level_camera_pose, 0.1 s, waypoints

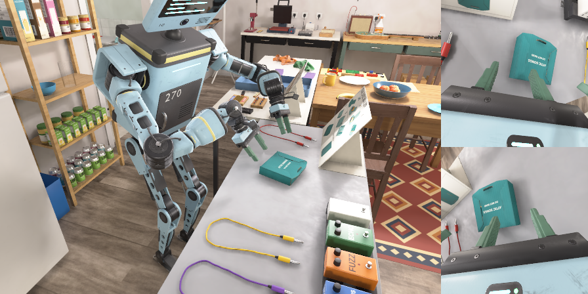R 157 587 974, 58 80 -13, -57 29 -77, 60. L 299 587 1165, 28 80 -52, -57 -30 -77, 60. Base. Camera 716, 0 50 87, 100 0 0
R539647493558580487443529423060 L575647541528580448443470423060 B500500500

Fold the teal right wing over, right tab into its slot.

done
